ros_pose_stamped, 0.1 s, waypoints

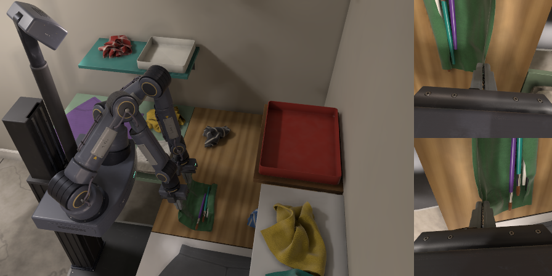R 382 -7 821, 16 -1 -99, 99 -5 16, 2. L 391 138 821, 16 -1 -99, -99 6 -16, 2. Base. Camera 681 -927 2154, -13 70 -70, 99 16 -2
right_pose: {position: {x: 0.3825, y: -0.0069, z: 0.8210}, orientation: {x: 0.724, y: 0.685, z: 0.055, w: 0.060}}
right_gripper: {position: 0.0018}
left_pose: {position: {x: 0.3909, y: 0.1375, z: 0.8209}, orientation: {x: -0.684, y: 0.725, z: -0.058, w: 0.056}}
left_gripper: {position: 0.0016}
base: {forward: 0.0000, left: 0.0000, turn_left: 0.000}

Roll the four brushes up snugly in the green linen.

right_pose: {position: {x: 0.3619, y: -0.0058, z: 0.7958}, orientation: {x: 0.726, y: 0.685, z: 0.040, w: 0.042}}
right_gripper: {position: 0.0040}
left_pose: {position: {x: 0.3709, y: 0.1388, z: 0.7955}, orientation: {x: -0.684, y: 0.726, z: -0.050, w: 0.048}}
left_gripper: {position: 0.0037}
